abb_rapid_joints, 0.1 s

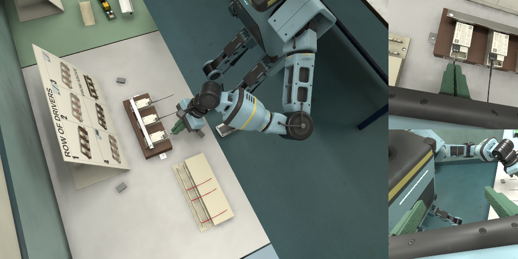R joints 88 30 -26 113 -51 88 -26, 367 -78 349, -44 82 -35, 89 44 -10, 110. L joints 66 56 -39 117 -135 79 42, 554 318 57, 55 -2 -83, -4 -100 0, 2. Torso joints 383. Base. Camera 772 707 1005, -27 -34 -90, -88 46 9
T_ROB_R: MoveAbsJ [88.4,30.3,-26.4,112.7,-51.4,87.6,-26.2], vmax, fine, tool0;
T_ROB_R: g_MoveTo 110.0;
T_ROB_L: MoveAbsJ [65.8,56.0,-39.1,116.8,-135.3,79.1,42.1], vmax, fine, tool0;
T_ROB_L: g_MoveTo 1.8;
Set_torso [382.5];
Set_base [0.0,0.0,0.0];

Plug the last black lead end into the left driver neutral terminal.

T_ROB_R: MoveAbsJ [88.4,30.3,-26.4,112.7,-51.4,87.6,-26.1], vmax, fine, tool0;
T_ROB_L: MoveAbsJ [66.6,54.6,-39.6,114.9,-135.8,79.0,41.2], vmax, fine, tool0;
T_ROB_L: g_MoveTo 0.3;
